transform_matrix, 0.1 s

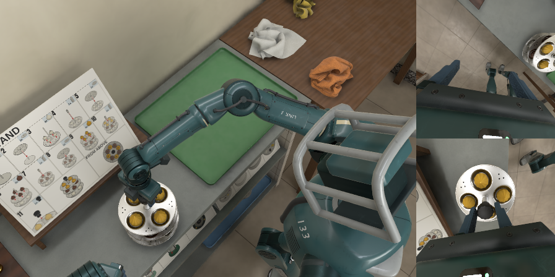R 543 11 199, 1 0 -100, -94 33 -1, 40. L 495 308 303, 0 0 -100, 0 -100 0, 110. Base. Camera 232 401 1292, 15 -49 -86, -96 -28 -1
right matrix: -0.334 -0.943 0.010 0.543 -0.943 0.334 0.001 0.011 -0.004 -0.009 -1.000 0.199; gripper: 0.040
left matrix: 1.000 0.000 0.000 0.495 0.000 -1.000 0.000 0.308 0.000 0.000 -1.000 0.303; gripper: 0.110
base: 0.000 0.000 0.000

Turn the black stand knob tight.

right matrix: -0.301 -0.954 0.010 0.543 -0.954 0.301 0.001 0.011 -0.004 -0.009 -1.000 0.199; gripper: 0.047
